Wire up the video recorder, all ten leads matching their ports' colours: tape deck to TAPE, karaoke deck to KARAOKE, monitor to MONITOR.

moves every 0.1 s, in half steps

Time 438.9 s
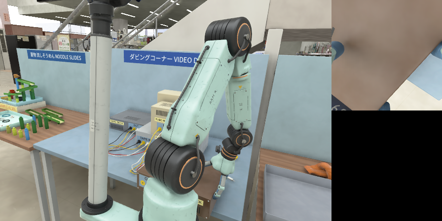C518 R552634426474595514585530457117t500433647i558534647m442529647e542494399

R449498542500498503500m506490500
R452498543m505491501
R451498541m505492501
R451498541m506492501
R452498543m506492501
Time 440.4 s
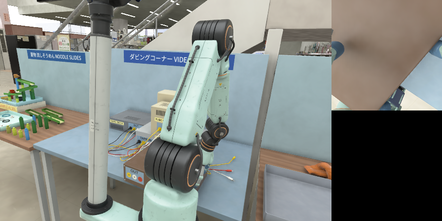C518 R535634440473595514584530456116t500433647i559531647m443530647e534494406

Ri497484500m505496501
Rm504497501
Ri497485500
Ri497486500m504498500
R490498510m503499500
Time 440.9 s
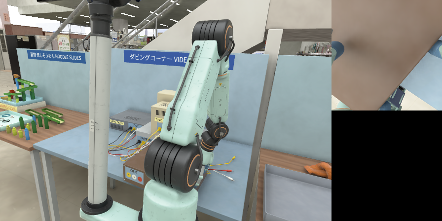C518 R535634441473595514584531456116t500433647i558531647m443530647e534494406

R485498516i497487500
R476498525503494500500i498487500m503499500
R466500532503492500500
R463500537501492502500
R460502539501492502500m506491503
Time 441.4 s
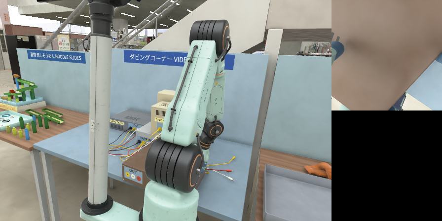C518 R532634444473595514585530457123t500433647i555542645m440541645e531494408

R456502542501492502500i502474502m508490503
R460502539501492502500i502473501m508488503
R466502535502492503500i503472501m509487503
R471502528502492503500i503473501m509487503
Ri502472501m509486503
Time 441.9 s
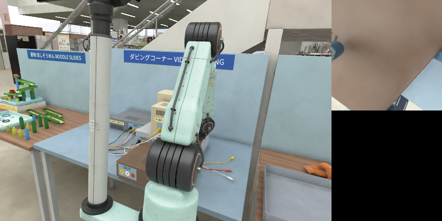C518 R524634451474596512586529459122t500433647i556539646m441539646e528495411

R486502515502494503500i503471501m508485503
R498500507i502473500m508485502
R510498497i501478499m505490501
R510496497i501481498m503495500
Ri501486498m498503500
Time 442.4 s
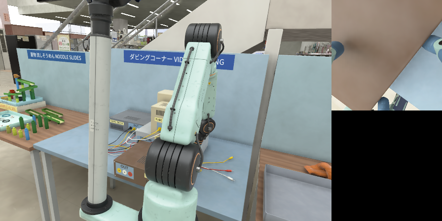C518 R525634452472595512586530460109t500433647i559521648m448524648e529496411

R500496503i501490498m495508499
Ri502492498m494509499
Ri502494498
R503490500t500515500i488502499m508497499
R512480499t500516500i487504500m509496499
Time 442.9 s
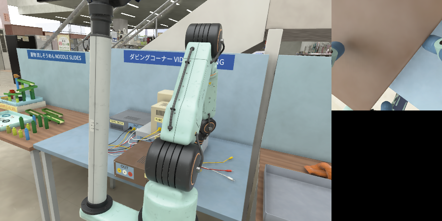C518 R525633452472595512587531460110t500436647i558521647m444531647e529495411

R520474497i486503500m509495500
R526476498502498499500i487499500m510495500
R535478504500494497500t500502500i489496497m510494500
R545482511499492496500t500503500i489495494m510494498
R555488517499490496500t500506500i489494488m510494492
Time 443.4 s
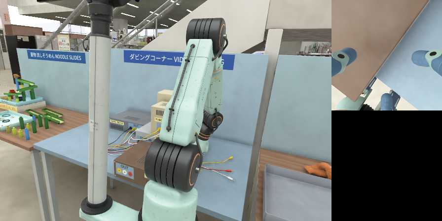C518 R533627453473596512589529464076t500449647i537521644m460523646e530493406

R557496520498488494500t500511495i489494489m510494489
R555504524500486493500t500512492i490495493m510494489
R554510530500486493500t500511489i491495497m510495493
R555514531499484491500t500512490m509495496
R554516533500484490500t500509494i495497499m508496499
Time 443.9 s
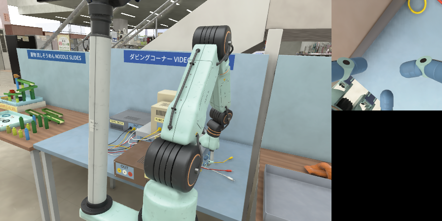C518 R549628460478597507594523476041t500467635i522513633m476514633e536498411

R554516533500484490500t500507497i496498499
R554516533500482490500t500505499m504498500
R552516531500482490500t500506500
R552516531500484490500t500504499i499499499m502499498
R552516531500482490500t500507497i493495496m507495495
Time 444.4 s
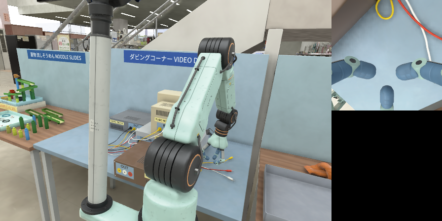C518 R563633468485599504598515492027t500477633i518511632m482511632e542506418

R552516531500482490500t500501499i498499499m503498499
R554516533500484490500t500504498i493496497m507496497
R552516531500484490500t500499502i504502503m496502503
R554518530500484490500
R552518531499484491500
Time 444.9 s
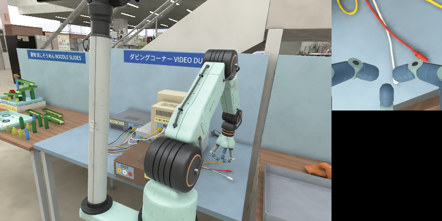C518 R578637477493600502599507508021t500480632i516509632m485509632e548515424

R551520529500486493500
R551522529501486492500m499501500
R542526524500488493500
R527528517501492494500
R515530511502494496500
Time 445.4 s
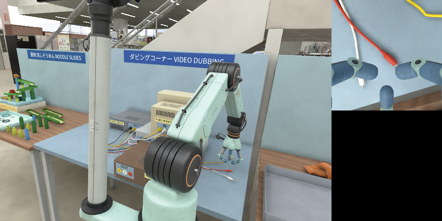C518 R590644484499600501598501519025t500479633i518510633m482510633e553525429

R509530506500496497500
R504524502
hold
hold
hold
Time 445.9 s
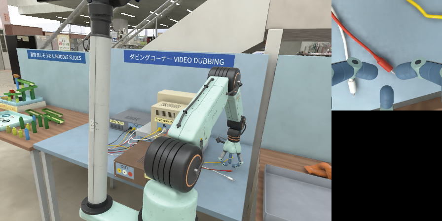C518 R591648485500600501598500521025t500479633i518510633m482510632e554529431

R492520493500498500500
R486538488499496498500
R489542491
R496534498
R502526499
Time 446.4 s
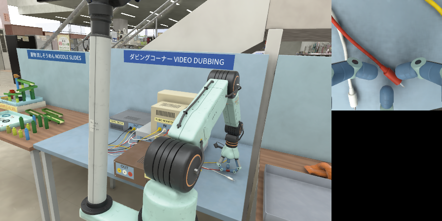C518 R589656483501600500597499522025t500479633i518510633m482510632e555532433

R502518499
R500508500
R500506500i500501500
Rt500505500i496498500m504498500
hold
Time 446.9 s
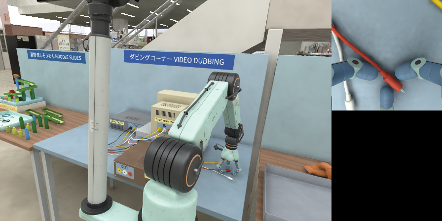C518 R590658483501600501597499522023t500481632i517510632m483510632e555534433

hold
Rt500503501i496498501m504498501
Rt500503501
Rt500503501i501501501m504498501
Rt500504500m499500500
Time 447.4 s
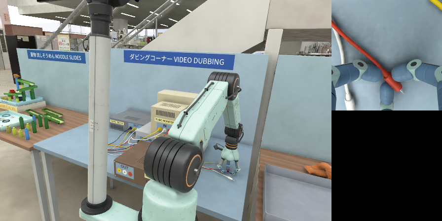C518 R590658483501600501597499522014t500486633i514508633m487508633e555533433

Rt500505500i501501500
Rt500502500
Rt500502498i495497497m505497497
Rt500504496i491494494m510494494
Rt500507495i488492492m513493492
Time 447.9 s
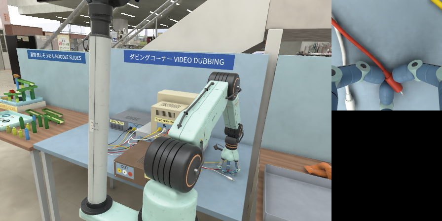C518 R590658483501600501597499522010t500489631i513508631m489506631e555534434

hold
Rm510496494
R499502498
hold
hold
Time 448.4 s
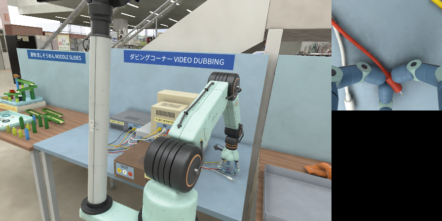C518 R590658483501600501597499522007t500490631i513508631m490504631e555534434

R499494498498500501500
R500484497
R504466495
R509448486
R519432471
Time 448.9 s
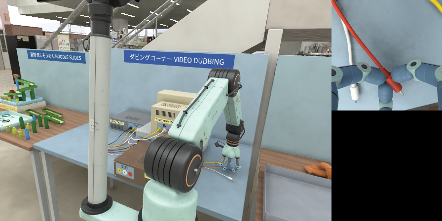C518 R591652482500600500597500522007t500490631i513507631m491504631e555529431

R528422457500500503500
R533414446
R529410442
R520408439497498500500
R510406436497496500500
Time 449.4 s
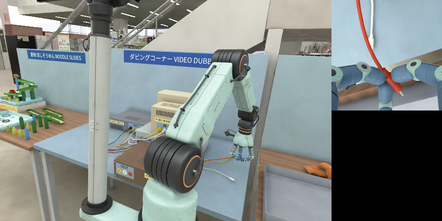C518 R598628467500600500597500523007t500490631i513507631m491504631e553511417

R494406435
R484408435500496500500
R476408433498496501500
R469408434498496501500
R467412435498496501500
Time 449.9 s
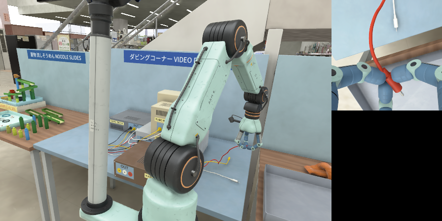C518 R593603449500600500596500526007t500490631i513507631m491504631e541493399

R466414436498496501500
R467412435498496501500
R470414438498496501500
R475428449
R480448463498498501500
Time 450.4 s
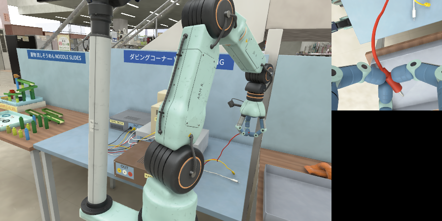C518 R585581432500600501595500530007t500490631i513507631m491504631e524483382

R490474483
R496492495
hold
hold
hold
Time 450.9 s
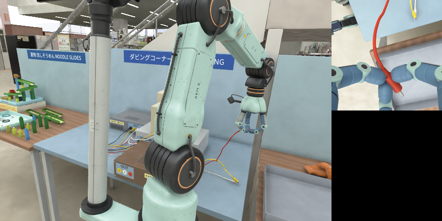C518 R583577430500600500595500530007t500490631i513507631m491504631e521482380

hold
hold
hold
hold
hold
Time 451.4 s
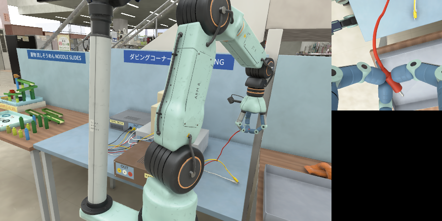C518 R583577430500600500595500530007t500490631i513507631m491504631e521482380

hold
hold
hold
hold
hold
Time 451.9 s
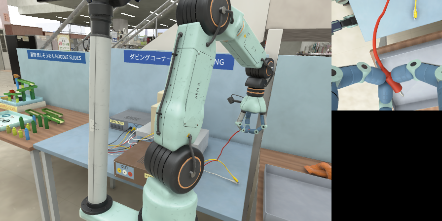C518 R583577430500600500595500530007t500490631i513507631m491504631e521482380

R495494504
R486486508
R471476514
R457464522
R441450531
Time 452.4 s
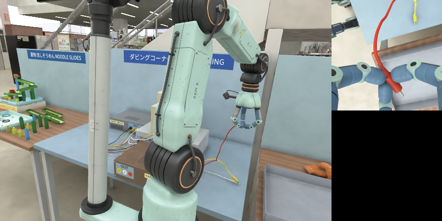C518 R579574432500600500595500530007t500490631i513507631m491504631e518481378

R426440537500496500500
R415440540501480502500
R408442540500462503500
R406454537500448503500
R402464532500440503500
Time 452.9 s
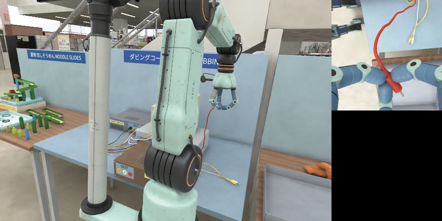C518 R555557443500600500585500553007t500490631i513507631m491504630e511480370

R401474528500436503500
R400484526501436502500t500507496i488494493m510496494
R397490526501438502500
R398492523500442503500
R413494519501454504500t500506496i488493492
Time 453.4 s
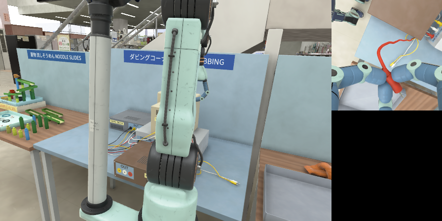C518 R528553449501600500543500590006t500491631i513508632m491503631e511479366

R433496514501470504500
R466498508500486503500
R490500503
hold
hold
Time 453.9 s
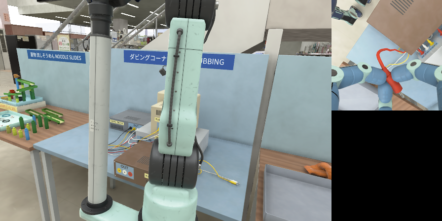C518 R519552451500600500530500595006t500491631i513507632m491503631e511480366

hold
R512496516500496500500
R525490534500492500500
R539482556500490500500
R546478570500488500500
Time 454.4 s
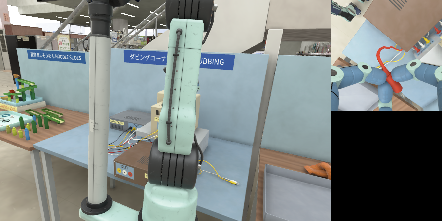C518 R524550458499600500526500597006t500491631i513507632m491503631e512480373

R548476579500486500500
R546474580500486500500
R537474582502484499500
R525476586502482499500i488493491m510498494
R510474589502480499500
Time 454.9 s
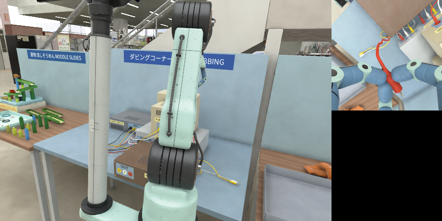C518 R534543480499600499511501599006t500491631i513507632m491503631e517486396

R496476590502478499500
R479478587504476499500
R464480583507474500500
R447484573509472499500
R436490564510472497500
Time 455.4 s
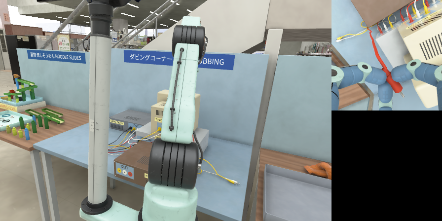C518 R527537503500600503488497599006t500491631i513507632m491503631e517498418

R423496554512470499500
R416500541509470499500
R411504530504470499500
R407510526503470500500
R407516516503472500500
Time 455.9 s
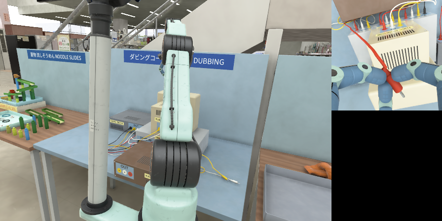C518 R504538514500600509460492591006t500491631i513507632m491503631e508504427

R410518506500474500500
R412524495496474501500
R417528491493476500500
R434524491494482499500
R454518491494488499500
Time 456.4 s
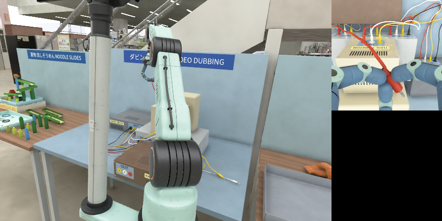C518 R482544513499600506441495581006t500491631i513507632m491503631e499506428

R478508494
R493502498498498501500
hold
hold
R493510488502504499500
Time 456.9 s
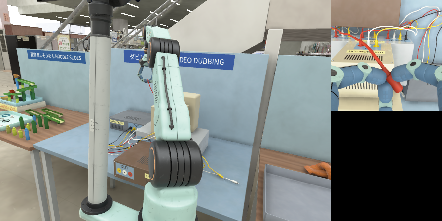C518 R479545512499600504439496579006t500491631i513507632m491503631e498507429

R484524472504508495500
R471540450507512492500
R460554432509518491500
R457564420511524487500
R457566420511526485500
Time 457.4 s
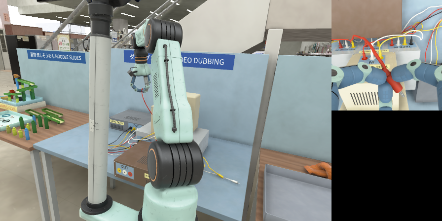C518 R471557498507599510450495587006t500491631i513507632m491503631e497493411

R454566420511528485500
R455564424511530485500
R457566425514532485500
R460568425514532485500i487492491m510499494
R464568427513532483500
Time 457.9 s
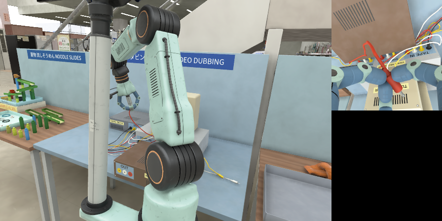C518 R460575478526595518475489596006t500491631i513507632m491503631e493488400

R465572429513532483500
R470574432514532485500
R475580432513532483500
R480586433513530483500
R483590433512530486500
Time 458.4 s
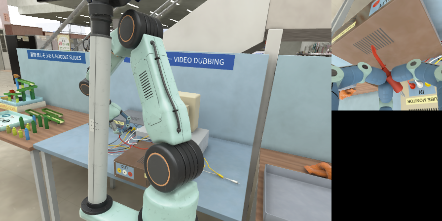C518 R454596459546587519501478598006t500491631i514507632m491503631e479493402

R487594435511528487500
R492600439511526487500
R499606448509520491500
R504602462506514495500
R509588479503508498500
